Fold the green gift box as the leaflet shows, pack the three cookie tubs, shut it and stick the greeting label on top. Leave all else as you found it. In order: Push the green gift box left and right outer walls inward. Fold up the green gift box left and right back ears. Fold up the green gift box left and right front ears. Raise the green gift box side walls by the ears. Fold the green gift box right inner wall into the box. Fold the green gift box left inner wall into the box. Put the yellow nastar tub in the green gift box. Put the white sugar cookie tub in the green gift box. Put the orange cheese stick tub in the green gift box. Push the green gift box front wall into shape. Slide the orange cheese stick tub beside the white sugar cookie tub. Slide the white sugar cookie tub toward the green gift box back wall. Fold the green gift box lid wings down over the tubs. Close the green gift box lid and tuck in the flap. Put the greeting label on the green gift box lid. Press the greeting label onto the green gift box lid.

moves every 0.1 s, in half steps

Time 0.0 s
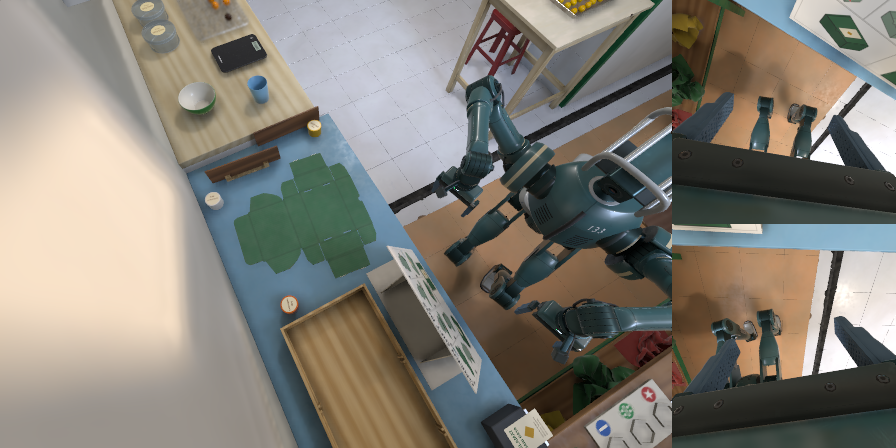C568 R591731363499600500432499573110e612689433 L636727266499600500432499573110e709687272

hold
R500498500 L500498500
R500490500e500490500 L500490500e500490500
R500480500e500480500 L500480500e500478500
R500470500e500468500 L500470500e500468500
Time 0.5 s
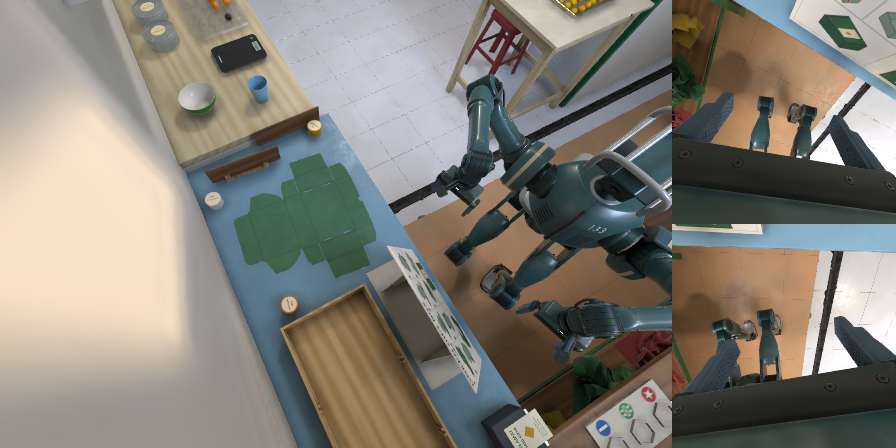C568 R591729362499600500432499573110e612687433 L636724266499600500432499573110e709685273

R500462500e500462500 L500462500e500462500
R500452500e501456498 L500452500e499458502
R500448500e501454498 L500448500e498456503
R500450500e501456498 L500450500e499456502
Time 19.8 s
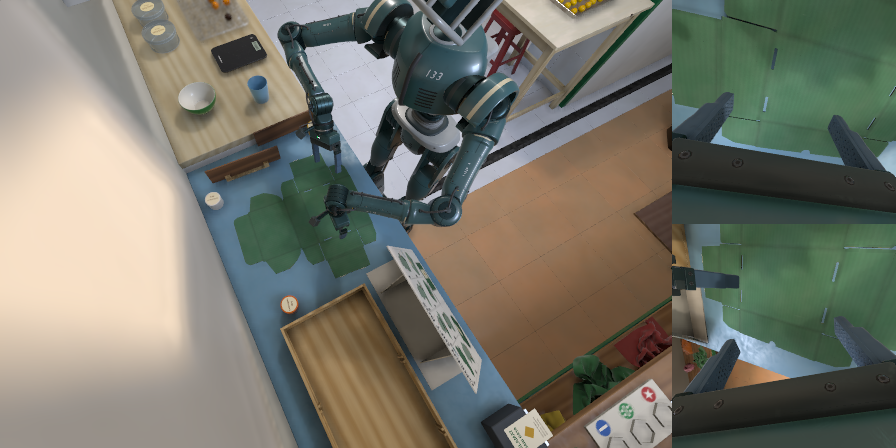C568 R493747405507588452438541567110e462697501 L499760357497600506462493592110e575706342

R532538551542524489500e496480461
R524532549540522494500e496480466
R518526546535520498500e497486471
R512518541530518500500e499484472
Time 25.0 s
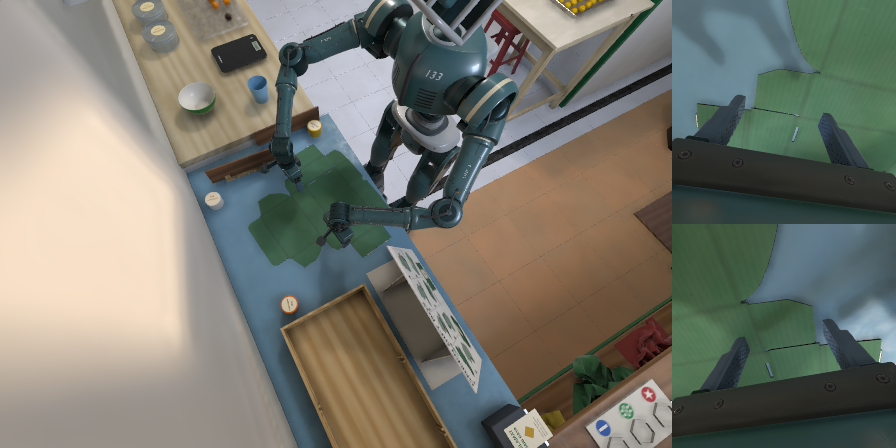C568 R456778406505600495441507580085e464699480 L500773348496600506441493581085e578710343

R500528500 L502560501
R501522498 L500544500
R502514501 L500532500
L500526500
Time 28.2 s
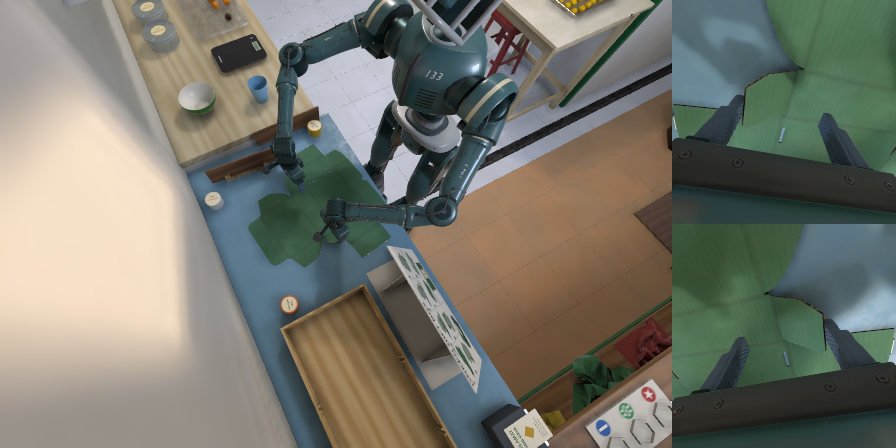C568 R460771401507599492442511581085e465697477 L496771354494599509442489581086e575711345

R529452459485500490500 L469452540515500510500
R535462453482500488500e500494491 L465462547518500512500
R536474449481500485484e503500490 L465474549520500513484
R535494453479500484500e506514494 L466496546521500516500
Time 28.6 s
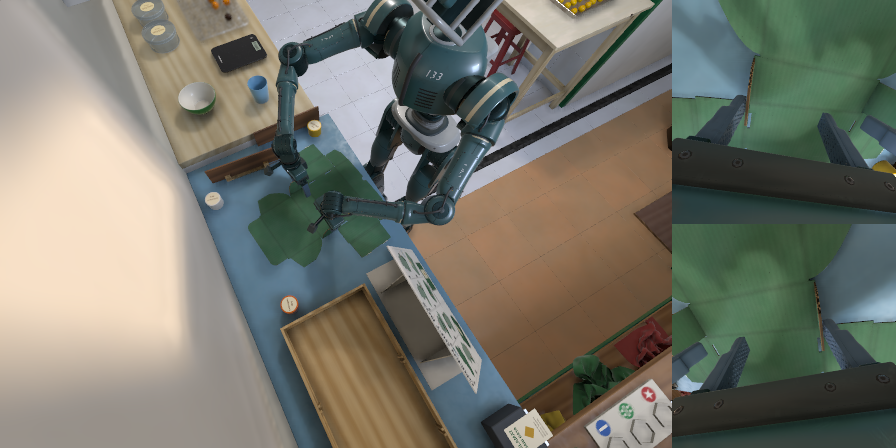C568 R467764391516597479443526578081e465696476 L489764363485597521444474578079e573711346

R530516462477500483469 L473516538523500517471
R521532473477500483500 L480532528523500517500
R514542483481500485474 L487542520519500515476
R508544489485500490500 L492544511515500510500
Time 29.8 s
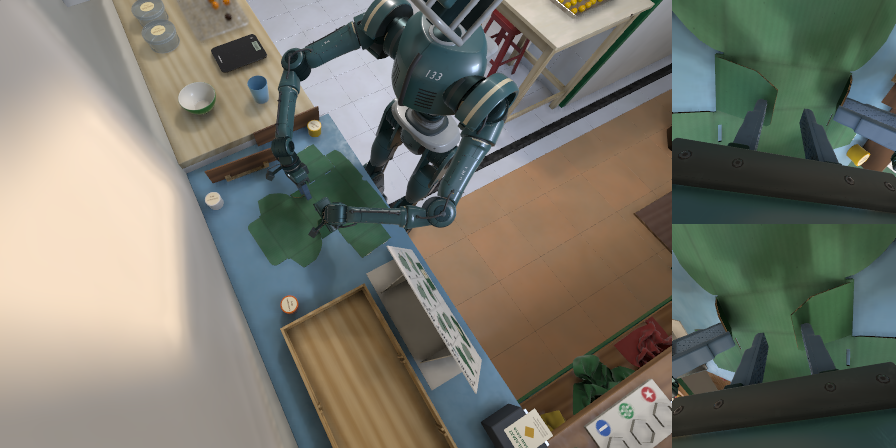C568 R470765387528588462448547571039e466704480 L486766367473588538449453572040e576718348

R475408550502500501509e474448552 L540408460498500499509
R499450565509500505500 L561452479494500494500
R531492578513500509513 L585494507488500489516
R556522587518500512500 L598522525483500486500
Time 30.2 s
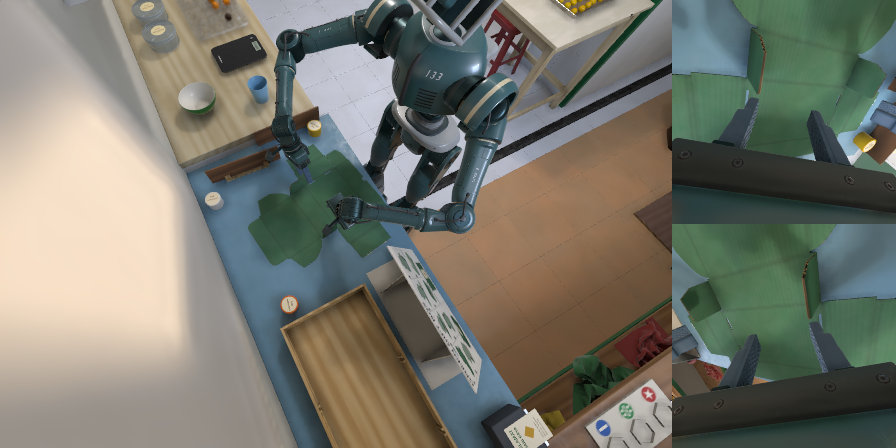C568 R472758402523592468446540574058e462696492 L501758365477592532446460574057e587712341

R561532585520500513509 L599530531480500487510
R564536584520500513500 L599536535483500486500
R562536583520500513510 L599538535483500486510
R562536583518498512500e501500523 L599538535483500486500
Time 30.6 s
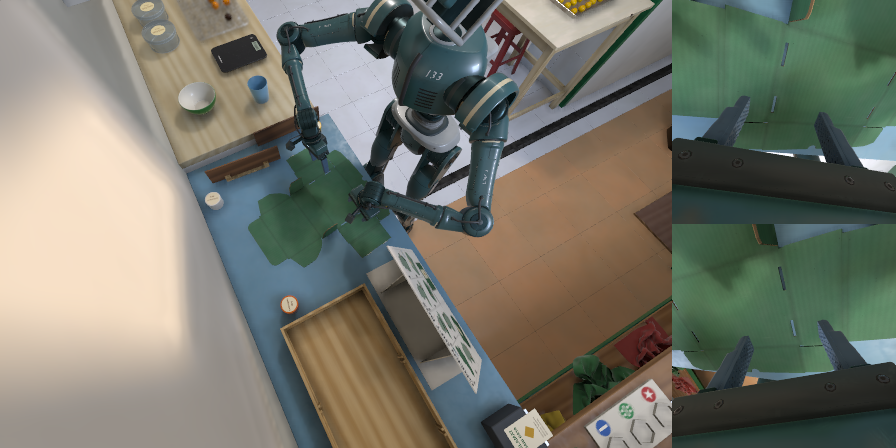C568 R485765419514597481443524579076e462696500 L521766372486597519443476579076e600714338

R562538583517498514510e501502519 L597538534481500485509
R561538585519500515500e502508513 L597538534481500485500
R558536579518500512500e504514505 L592536531483502486500
R537522549512500507500 L559524521
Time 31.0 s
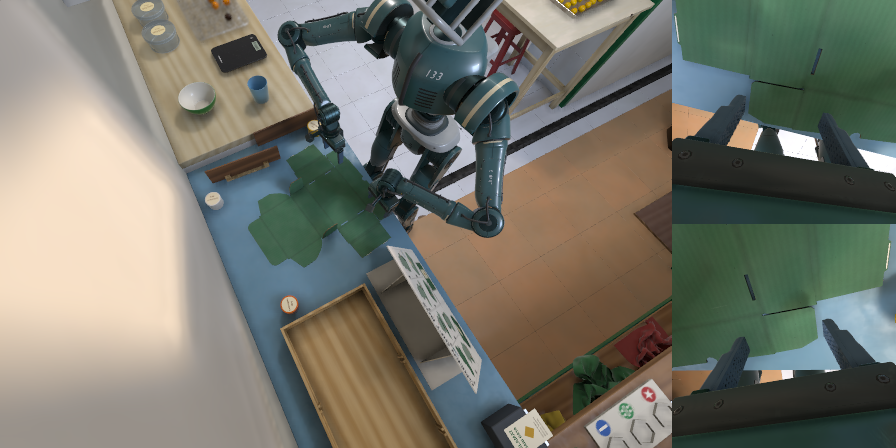C568 R498773436505600493441508581085e462697503 L541773378495600506442492581085e609715338

R515510519 L521510507497500496500
hold
hold
L500498500
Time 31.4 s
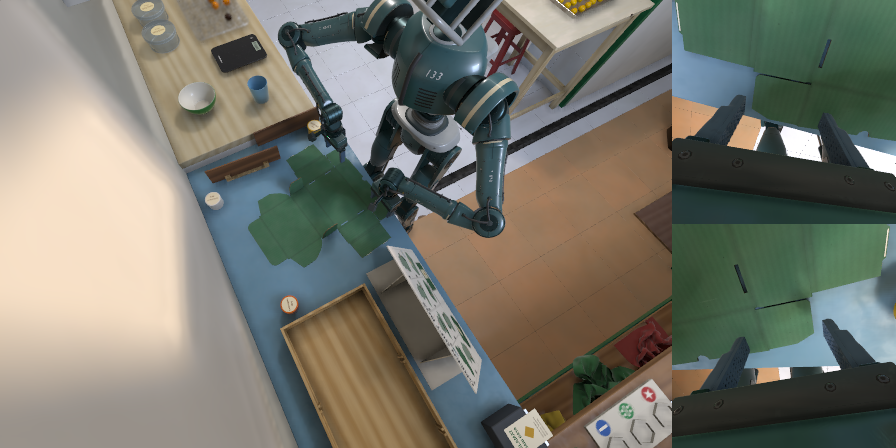C568 R498773437505600494442507581085e462698503 L542774379496600506442493581085e610715339

hold
R501512498 L500514500
R502538496 L498538499
R503548495 L496546503
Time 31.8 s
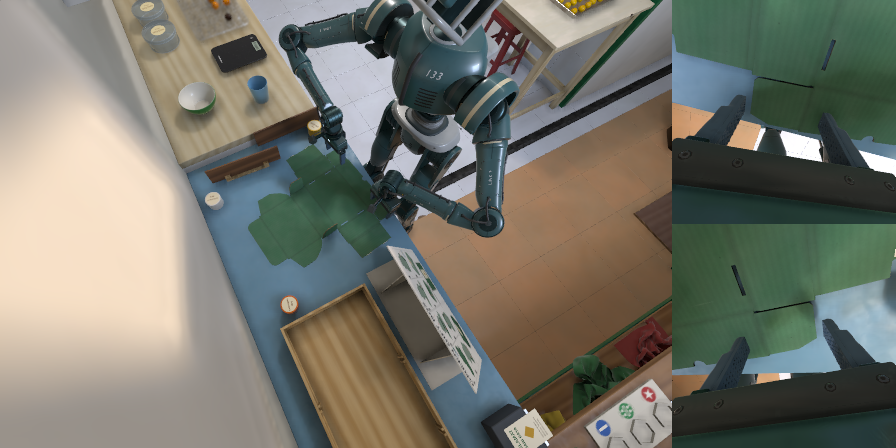C568 R498778436505600495441507581085e463700503 L542779379496600506442493581085e610716339

R504534493 L494534506
R507514492 L495516509
R507502492 L495504509
R504494493 L497494505
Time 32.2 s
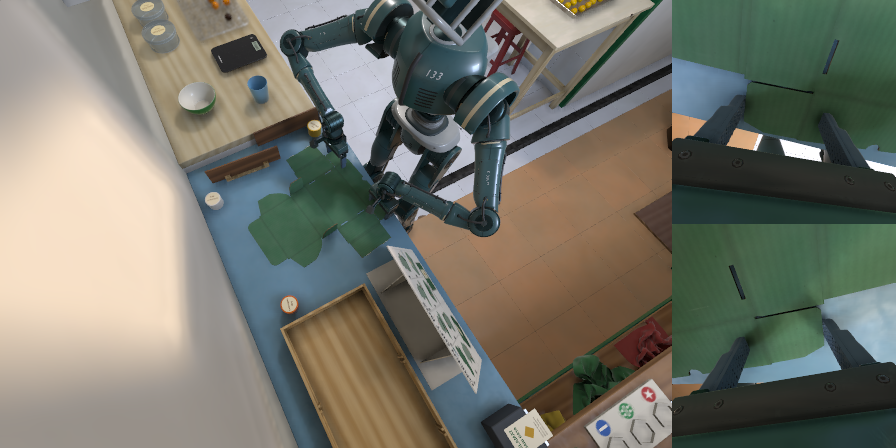C568 R499781435504600495442506581086e463703500 L541782380496600505441494581086e609719340

R504484493 L497484505
R505472491 L494472506
R507464490 L493464510
R509462487 L490462515e483488493
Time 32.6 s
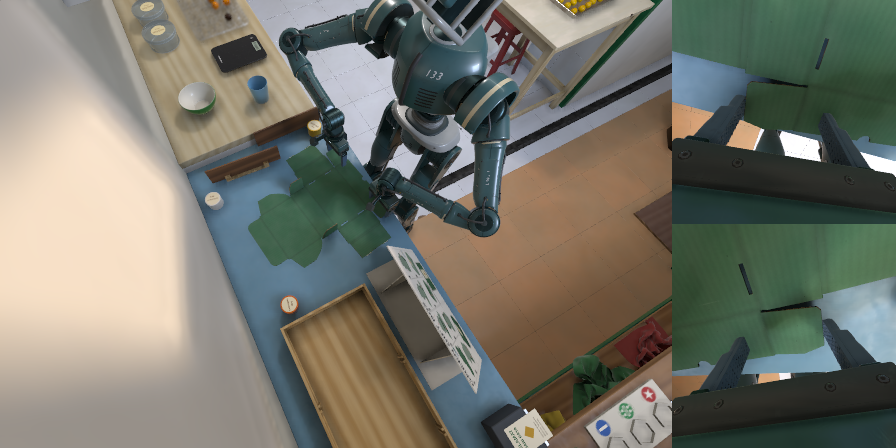C568 R500776434504600495442506581086e463701500 L540776380497600505441494581086e608717340

R510462485 L488462518
R508474489 L491476513
R501498498 L499500502
R495518509 L507518490
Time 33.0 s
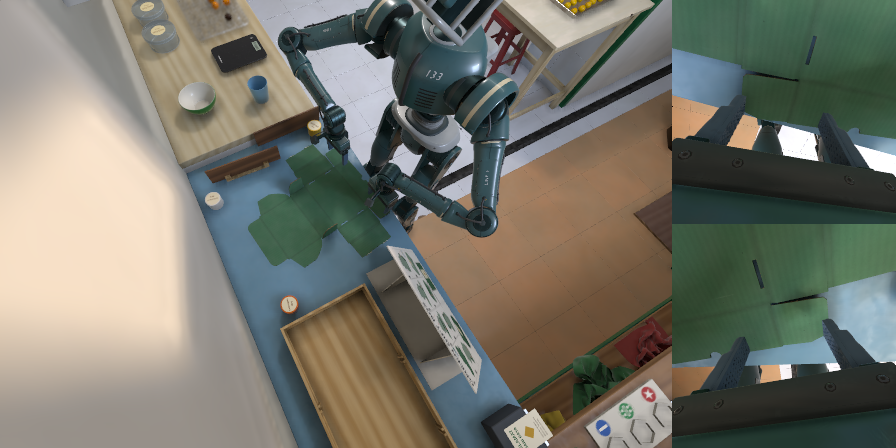C568 R500773433505600495441507581085e462699499 L540773382496600506442493581085e605716339

R489528517500500500500 L512526482
R489532517e502504513 L510532485
R493534508 L507536492
R500528500 L500530500
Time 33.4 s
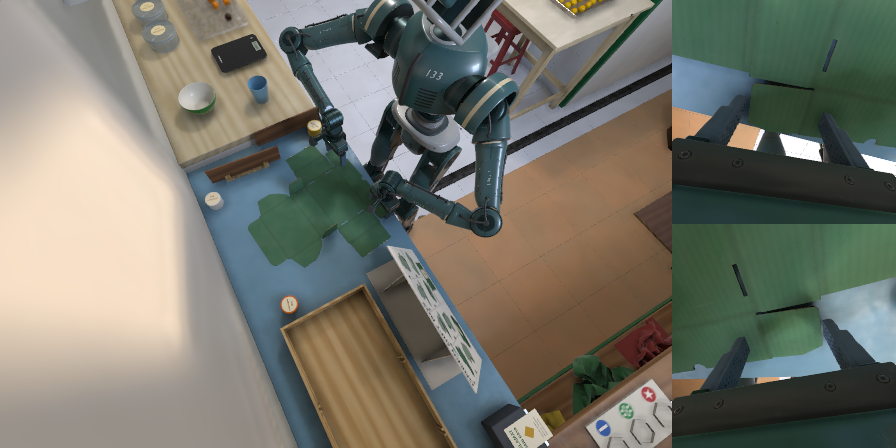C568 R499779435504600495441507581085e463701501 L541780379496600506442493581085e609717340

R507516492 L494514506
R507496490 L492494511
R507476490 L492476511
R511458483496500498500 L489460517
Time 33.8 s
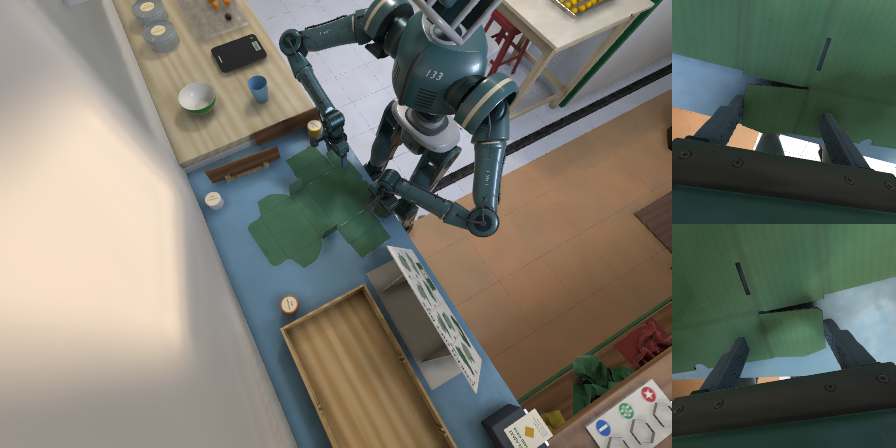C568 R500777434504600495442506581086e463702499 L540778380497600505441494581086e607718340

R517450477493500496500 L485450524506502506500
R522448468489500492500 L478448532511500508500
R528452461485500490500 L473452538515500510500
R534458454482500488500 L466458546518500512500
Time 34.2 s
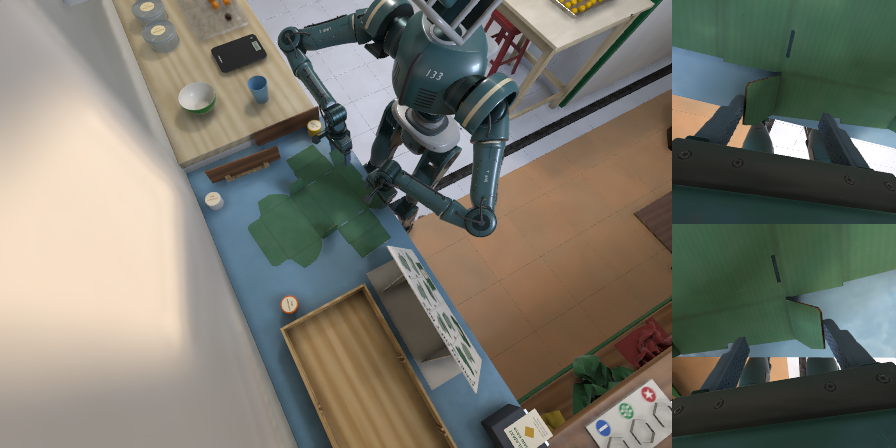C568 R504767428509599488442515580085e462699498 L536768387491599512442485580085e604717339

R536468449480500487500e500498484 L462466550519500515500
R535484451479500484485 L465484549521500516485
R531504455477500483500 L470506543523502517500
R524524468477500483473 L478524533523500517471
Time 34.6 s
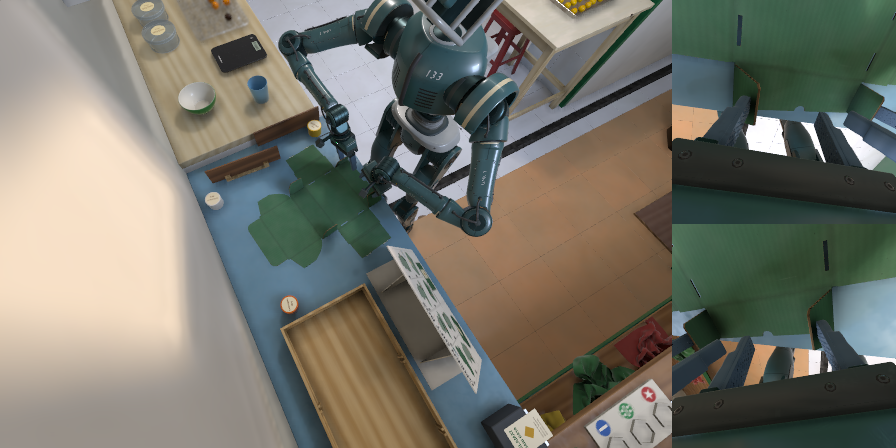C568 R511765418520594473445533577068e463701496 L529766396481594527445467577071e603719341

R517538477479500484500 L483536523521500516500
R512544486483500486478 L490542515518500512476
R507544492487500491500 L493544508513500509500e521512507
R505538496491500495494 L497538505508500507492
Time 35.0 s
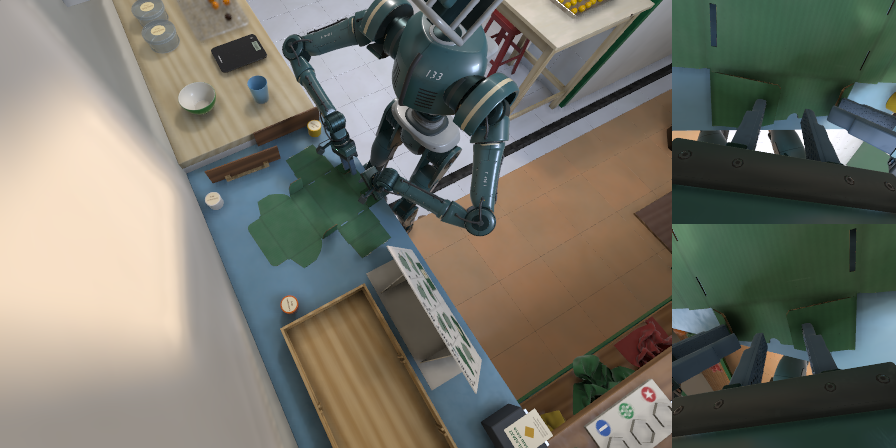C568 R513774415527589463448546572040e465707500 L527774399473589538448454572040e608723343

R501528498 L499530502
R500516500 L500518500
R500508500
R498484504 L503480495
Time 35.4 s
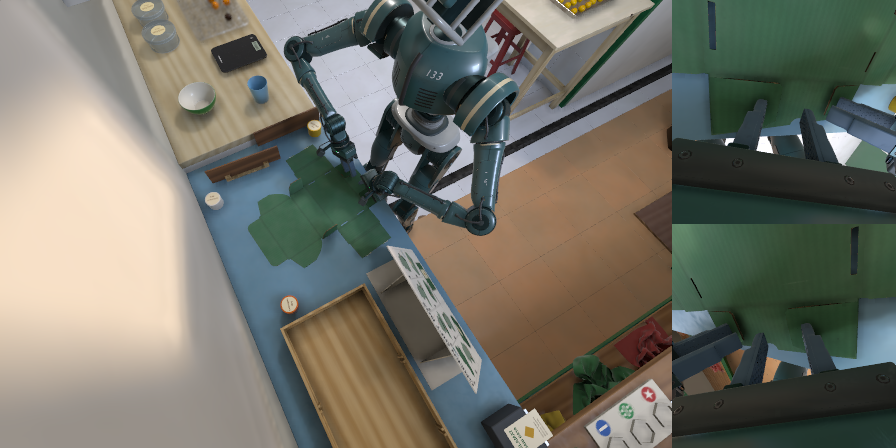C568 R513776415527588462448547571040e466709501 L527777399472588538449453572040e609724344

R493444508e487466511 L508438489
R483412518e483446527 L515404476
R476406532e486442547 L525398461
R473426542502500508500e491448545 L510424444497500494500
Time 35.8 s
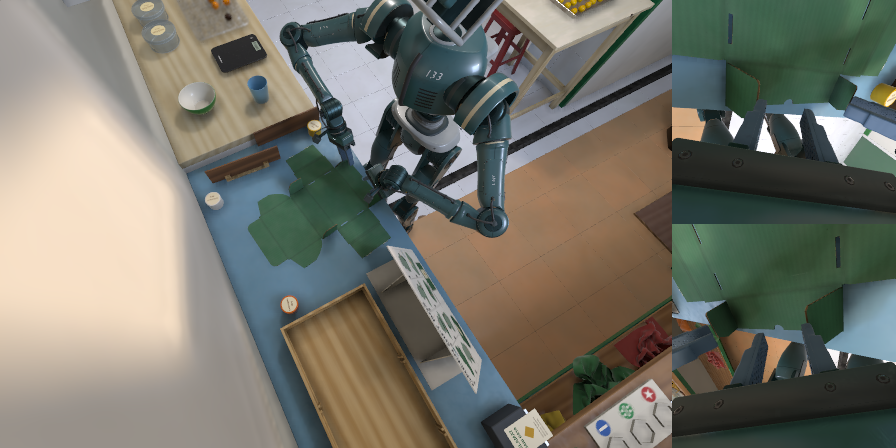C568 R510760420527588462448547572040e463701506 L531759393472588538448453572040e612716339

R474454540506504526500e493462521 L473464428491502484500
R476482537509508546500 L438496421487504477500
R478502533511510560500 L424510418486504476500
R479510530511512567500 L423514420484502475500
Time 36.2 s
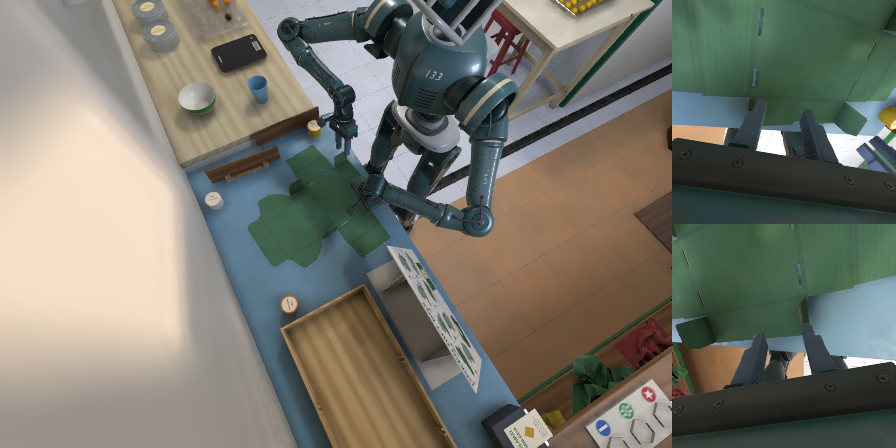C568 R505757428493594468440522577040e462696506 L518757377487594530444468576040e600712338

R480512528510512569500 L423516420482502474500
R484508521506510556500 L421518419481502476500
R492504511503504529500 L421518419483502477500
L427516424483502477500
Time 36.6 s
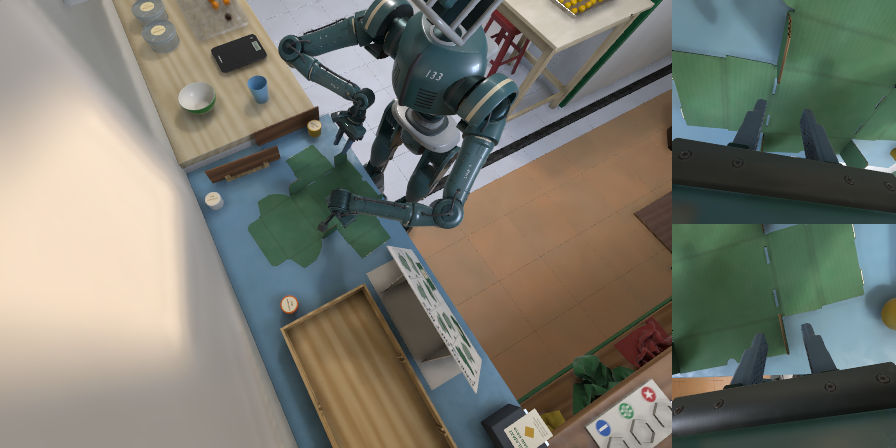C568 R503758432463589472441501581040e463701491 L502760360505598520441487580040e578709342

R500502500502500501500 L436514434484502480500
L442512439486502483500
R502500501 L462510457491502488500
L483504482
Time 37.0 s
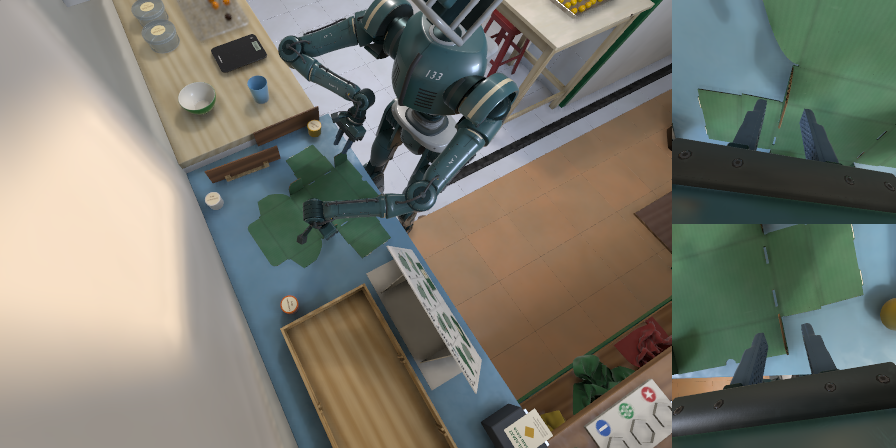C568 R503758432463589473441500581040e463701490 L492762350516598513442499581040e559703353

L496502495
hold
L501502498
hold
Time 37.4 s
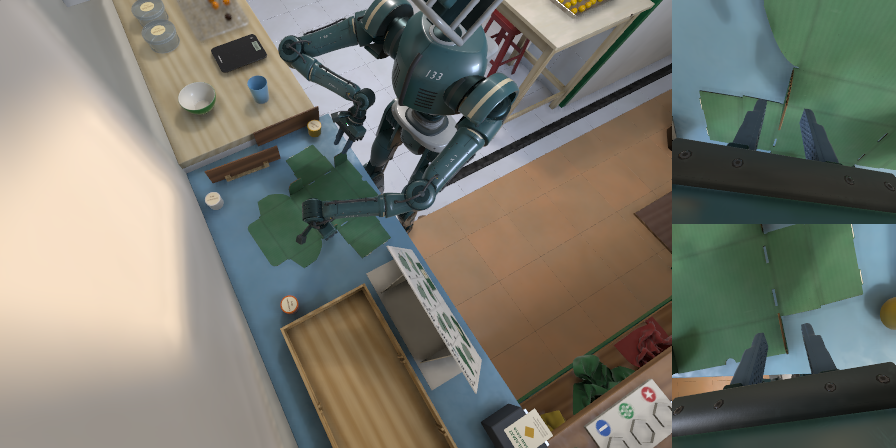C568 R503758432463589473441500581040e463701490 L492762350516598512442499581040e558703353

hold
R499526497488500518497 L498524499501500498497
R500550496474500536500 L496550498503500495500
R505560496467500544497e534572457 L496564500504500493497
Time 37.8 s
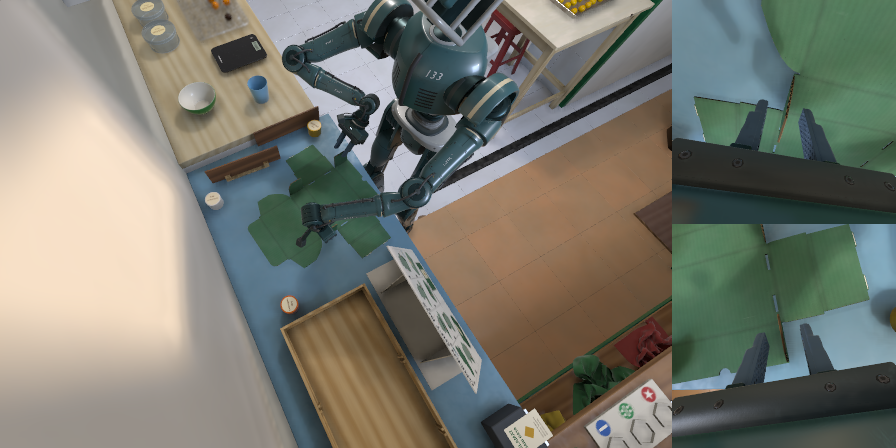C568 R503765431450578464441500581035e465707488 L492769350518598513442500581036e556704356

R506554494468500542497e538566455 L494558499504500493497
R508534493479500527497 L494536503502500496497
R508512493492500511497 L494512508500500500497
R506500494499500502497 L495500504499502502497
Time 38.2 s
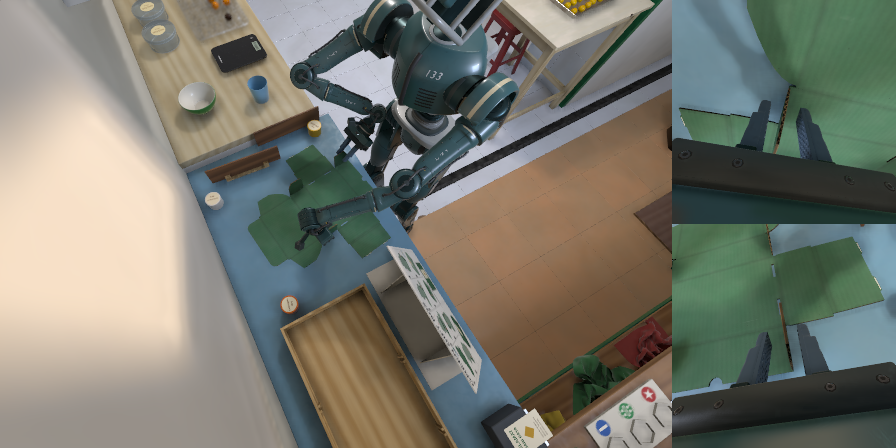C568 R504771430438564455442500581029e471716481 L490775351520597514442500581030e550706364

R502500496500500500497 L499500502500500500497
R500500500501500498497 L500500500500500500497
R500500500501500498497 L500500500500500500497
R500500500500500500497 L500500500500500500497
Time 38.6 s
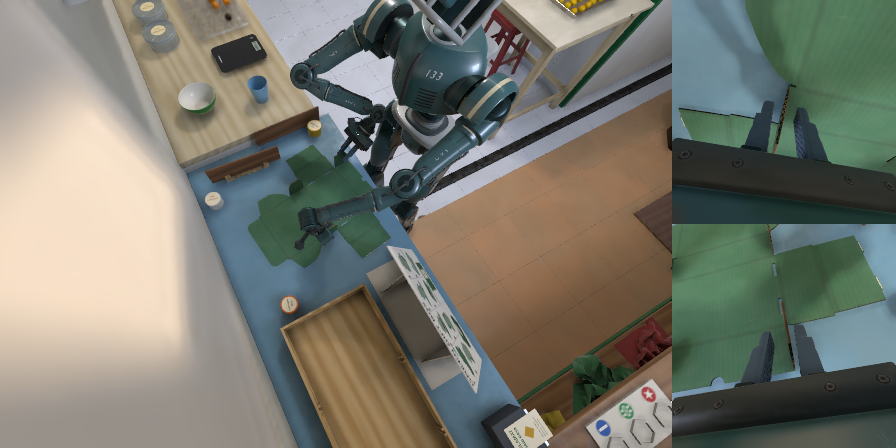C568 R504771430438565456442500581023e471716481 L490775351520597514442500581024e550706364

R500500500500500500497 L500500500500500500497
R500500500500500500497 L500500500500500500497
R500500500500500500497 L500500500500500500497
R500500500500500500497 L500500500500500500497
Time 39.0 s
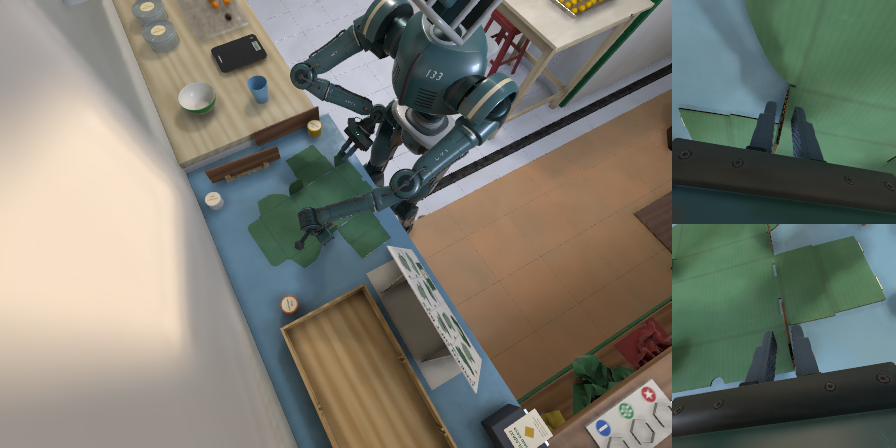C568 R504771430438565456442500581017e471716481 L490775351520597514442500581018e550706364

R500500500500500500497 L500500500500500500497
R500500500500500500497 L500500500500500500497
R500500500500500500497 L500500500500500500497
R500500500500500500497 L500500500500500500497
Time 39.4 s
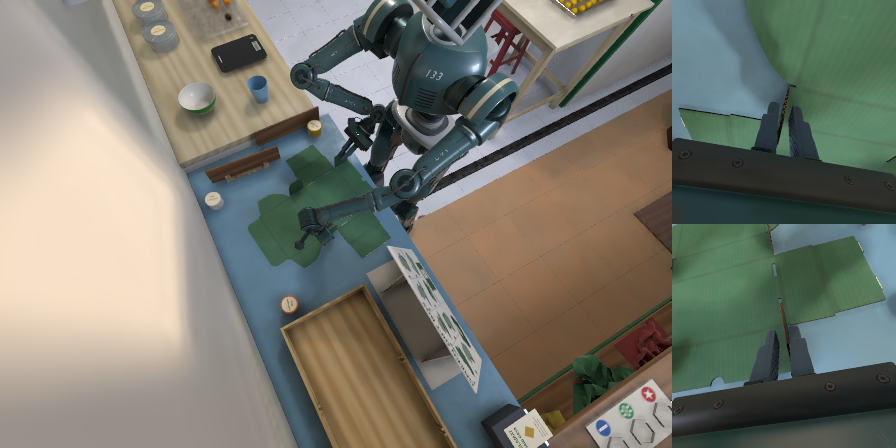C568 R504771430438565456442500581011e471717481 L490775351520597514442500581012e550706364

R500500500500500500497 L500500500500500500497
R500500500500500500497 L500500500500500500497
hold
R500500500500500500497 L500500500500500500497
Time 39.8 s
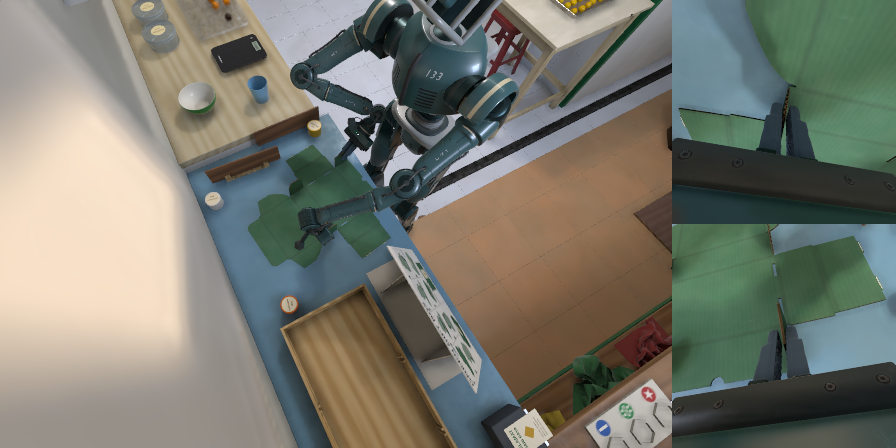C568 R504771430438565456442500581003e471717481 L490775351520597514442500581004e550706364

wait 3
R498500499
R496500498501500498500
R493498496509500487500
R488494493518500475500
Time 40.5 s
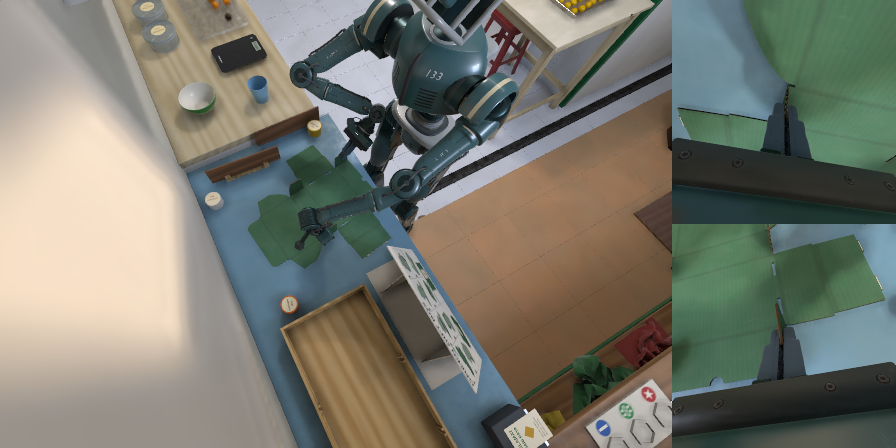C568 R504770429440568457441500581002e470715482 L490775351520597514441500581002e550706364

R487494491523500469500e472456526
R485494490524500468500e475452521 L500502500
R485496490524502468500e479454518
R485496490522502468500 L500500500499502502500
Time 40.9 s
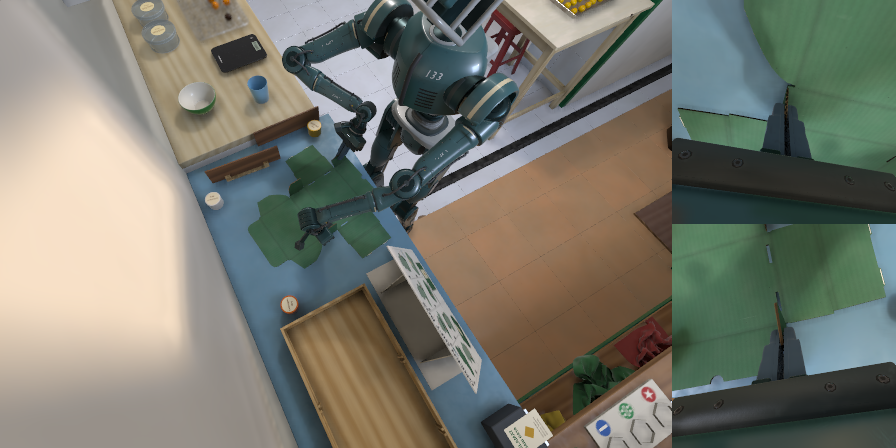C568 R501769428458586470441499581003e465706487 L490775351520597514441500581003e550706364

R485498490520502472500 L501496503495502509500
R489500492517500477500 L504492505490500515500e555510444
R489500492515500481500 L507490504487500520500e562508440
R489502492517502477500 L508488506485502524500e566506445
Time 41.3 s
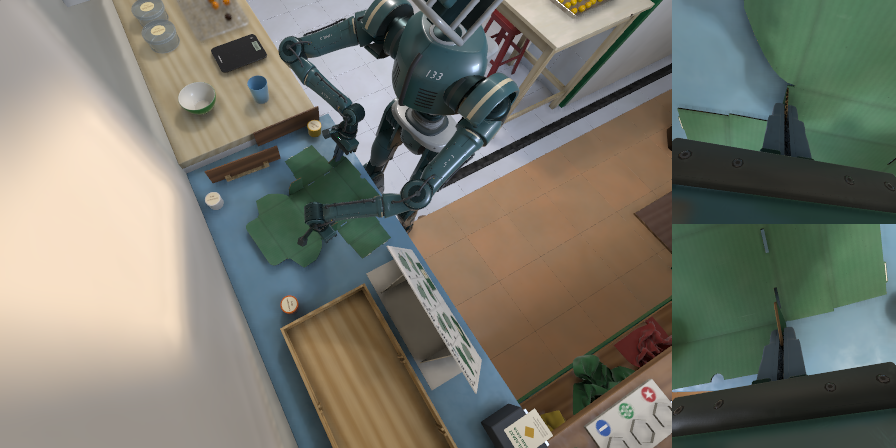C568 R499768426474595481441500581002e463700490 L491774351511599507441500581003e559707354

R485504490520502472500 L510486507480502528500
R483506489523502469500 L510486510478502533500
R482508488524502468500 L512486511478502533500
R483510489524502468500 L511486513478502533500
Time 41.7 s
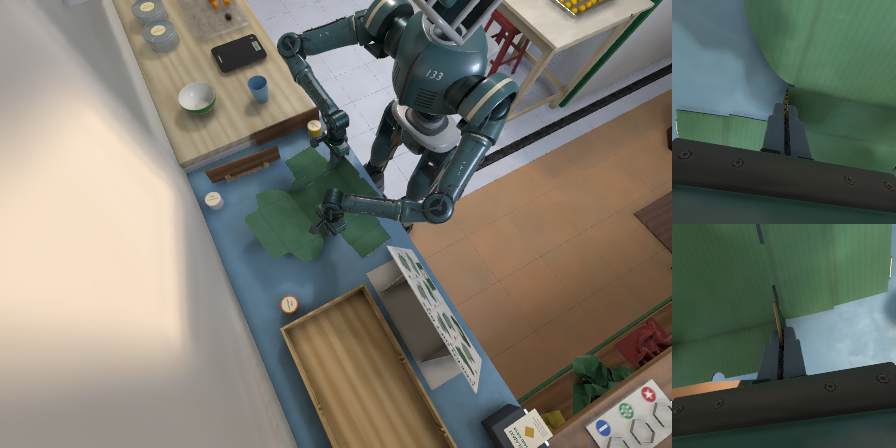C568 R496768424495600497441500581003e462698489 L493771352489599491441501581003e573709345

R483512489522502468500 L513488514478502533500
R485514490522502468500 L513490514478502533500
R485518490523500469500 L515490515478504533500
R483522489518500480500 L514492517478504533500
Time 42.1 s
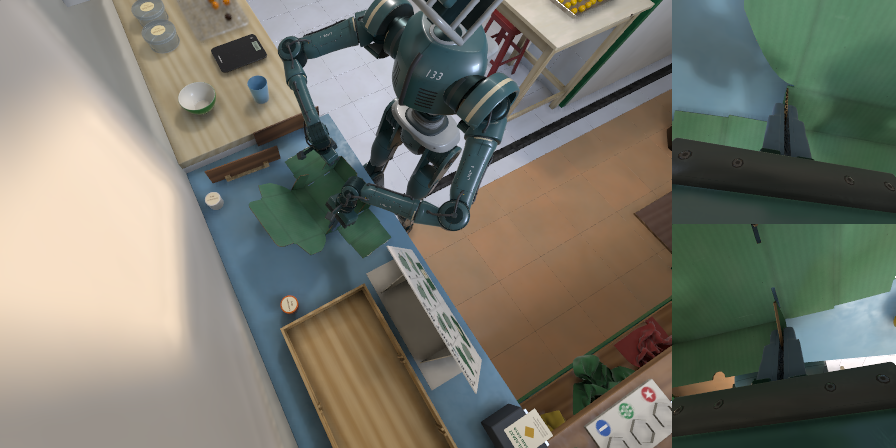C568 R493768422519597513441501581002e463699485 L496769354466590474441501581003e585711341

R481530485 L514494517478504532500e542514493
R478536486501502498500 L514496517478504532500e538516498
R480542487 L514496517478504533500e538522502
R483540489 L514498517478502533500e536528506
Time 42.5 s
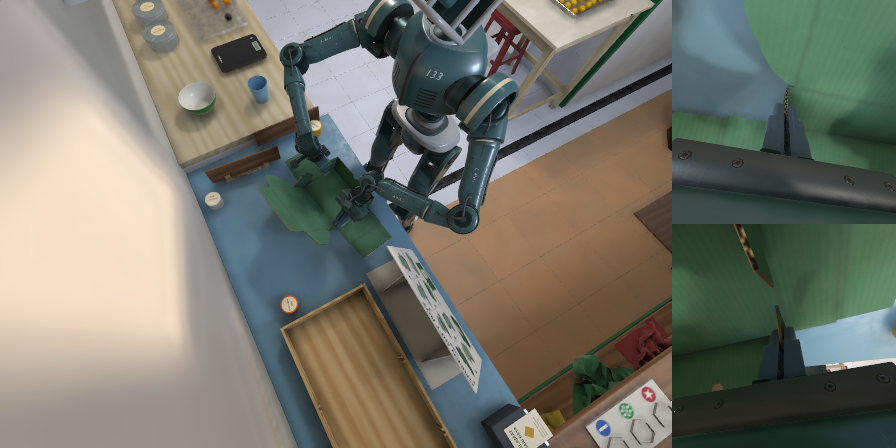C568 R488772419524596516441501581003e465701481 L500768357446574460441501581003e593715340

R490538493500500504500 L514500517478502533500
R493532496 L514502517479502530500
R495530497 L516504517481504526500
R496528498 L519516519486504517500
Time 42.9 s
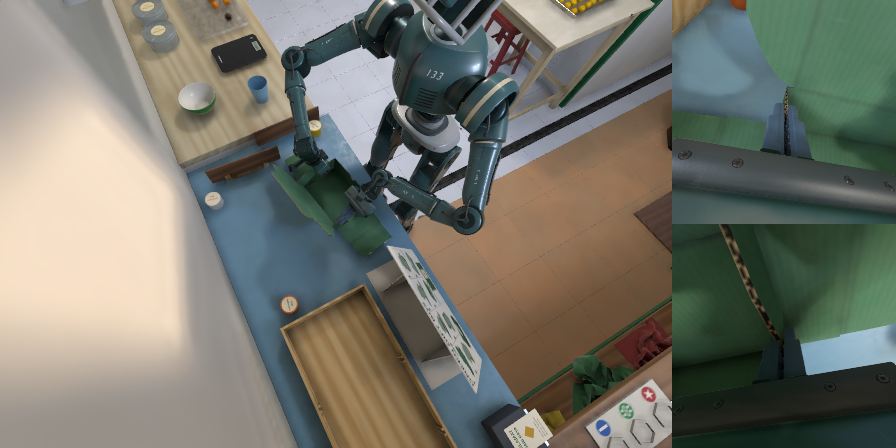C568 R486776417523596516441501581003e466703480 L503767359433556451441500581003e599720342

L516520517
L512516516
L512522516500502500500
L508524511
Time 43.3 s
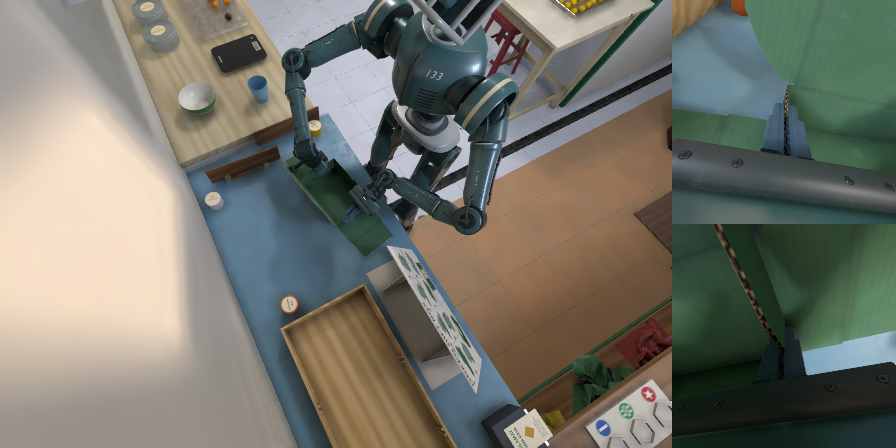C568 R486778417523596517441500581002e466704479 L506769361430548448441500581003e601724344

L502528508
L498528504
L496530503
L496528500
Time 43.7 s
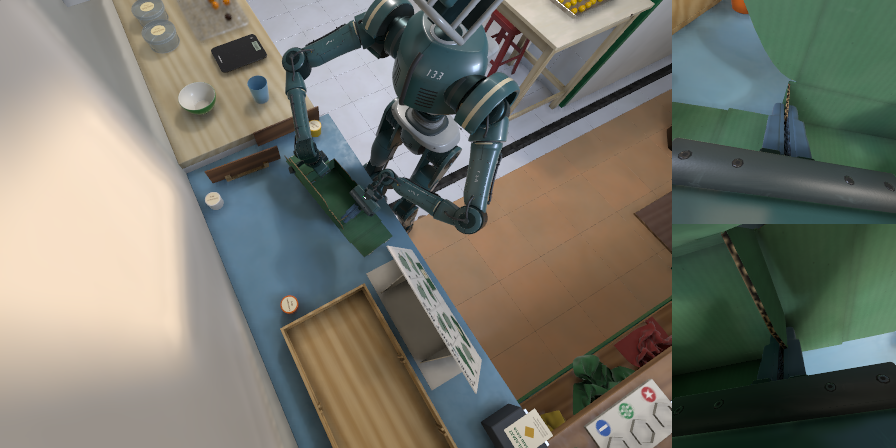C568 R486778417523596516441501581002e466704479 L506770362429548448441500581003e602725345

hold
hold
hold
L500522500505500491500
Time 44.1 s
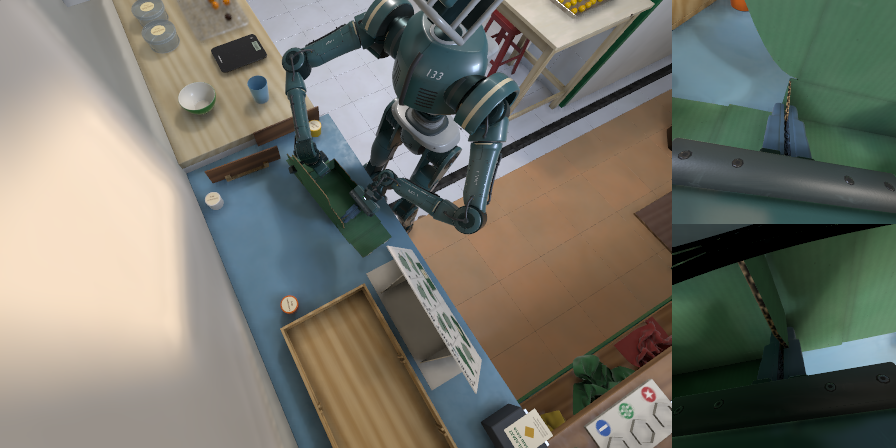C568 R486778417523596516441501581002e466704479 L506771362429548449441500581003e602725345

L504524502508500489500
L504524502508500489500
Le493494496
hold
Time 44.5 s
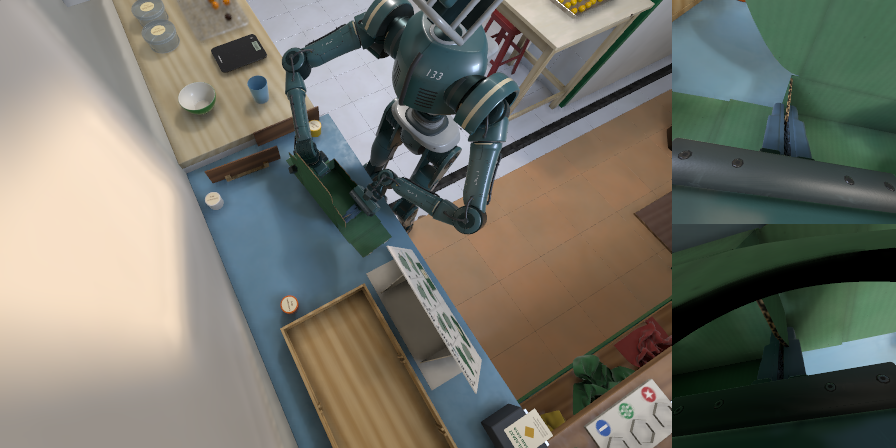C568 R486778417523596516441501581002e466704479 L507772362431552450441500581003e601724344

hold
hold
R498506499502502501517 L497514496
R498500499501502503520
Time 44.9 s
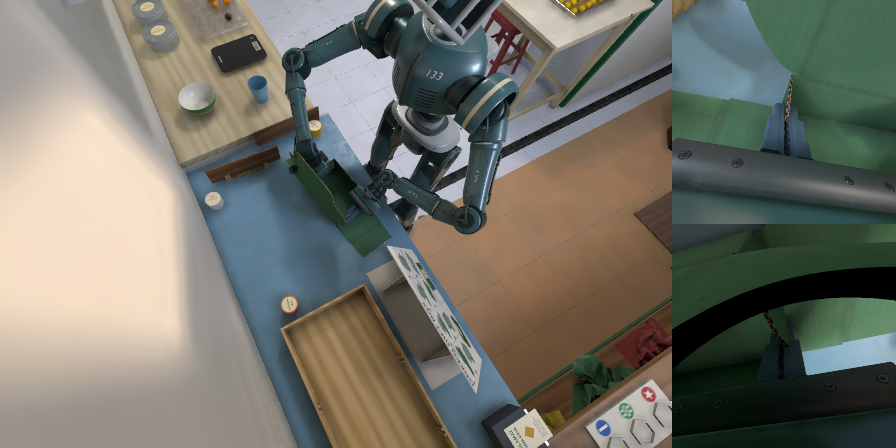C568 R486778417523596516441500581003e466704479 L507772362431553450441500581003e601724344

R494466499497500505500e490474506 L497512496
R488424501496498507513e483452516
R484400505493498508500e480444524
R481400510493498508500e483448532
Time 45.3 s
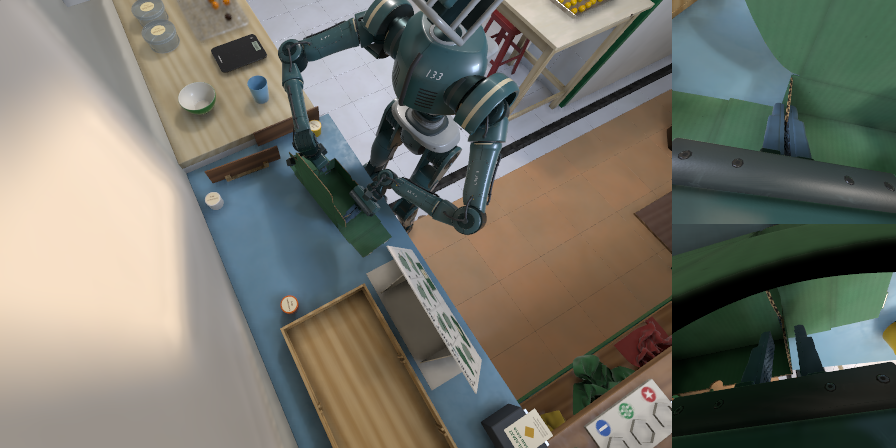C568 R485765417519597513441500581025e463696482 L507772362432553450441500581003e601724344

R470408522493498508500e484452546 L498512495510500503500
R460416533493500505496e487454554 L502512492519500510500
R454420539491500504500 L506514489525500516500
R450422541491500504500 L506514489526500519500
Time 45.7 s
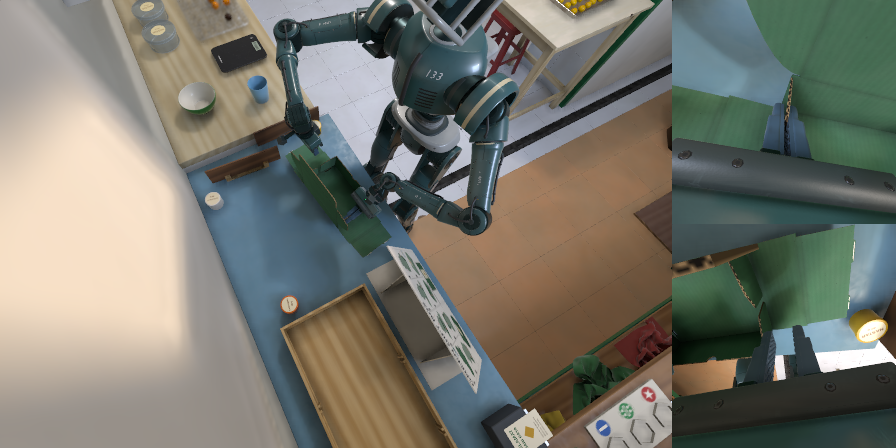C568 R477746424514599507440503580021e460686494 L507772361428553456442487580003e606723343

R449430548489500503500 L506514489528500520500
R446440555487500502500 L505516491529500518500
R444460565486502501500 L504516493525500516500
R444486570482502499500 L504516493520500513500
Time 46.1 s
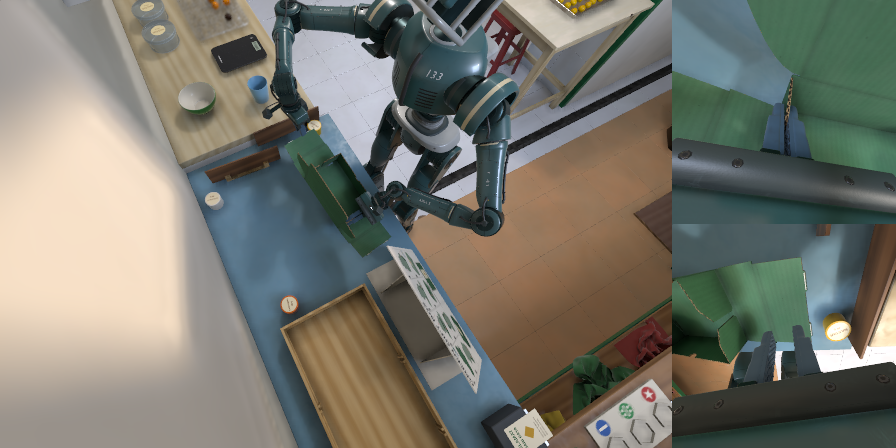C568 R467733435512599498441509580021e461682511 L508773360420550466445464576003e614722342

R459532555480502496500 L502514496512500507500
R477570531474502493500 L501514498
R502590496471502487500e518532542
R520586475469500481500e511528522
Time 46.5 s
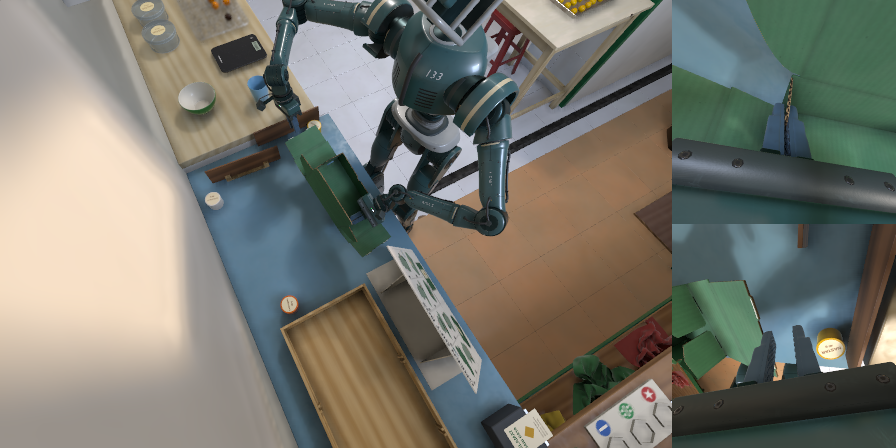C568 R461745442516597480443526578021e466687527 L509773359418548469447458574003e616721343

R523564469470500479500 L497512501495498493500
R523542474471500478505 L494512506486498488500e471504498
R518526475474500481500 L490510510479500484500
R516522479477500483510 L490510510475500480500
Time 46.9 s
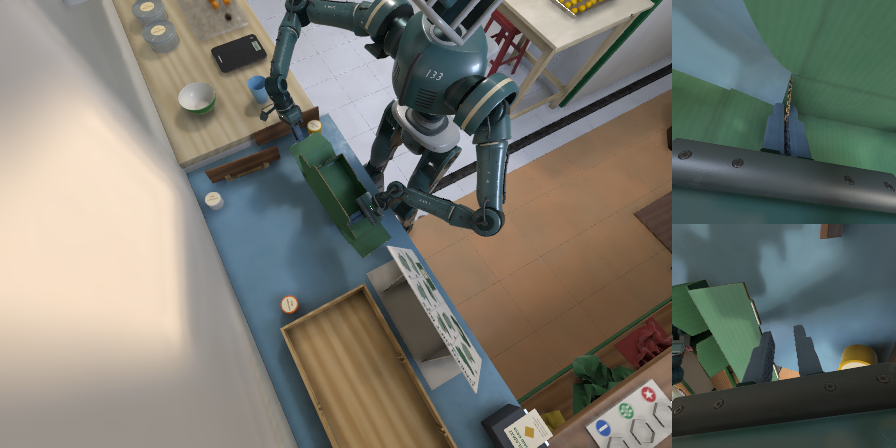C568 R464754438529588461448548570024e468691530 L509773360422551464444468577003e612721342

R518524475484500487500 L490510510473500479500
R525526466489500492510 L491512509473500479500
R532530458 L492512507475500480500
R538532450 L493512505477500483500
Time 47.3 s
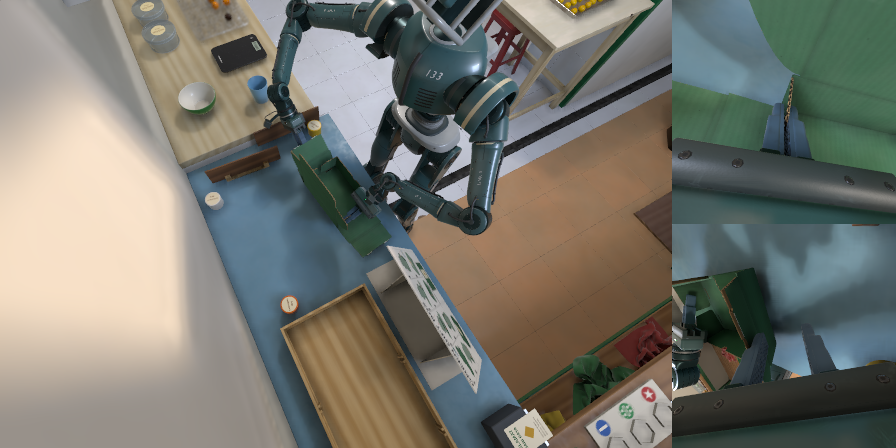C568 R469759432534582453451558566040e468695528 L507772362430554454441492580003e604723343

R544520440 L496512500486500488500
R548510435503498499500
R546506441
R543520450
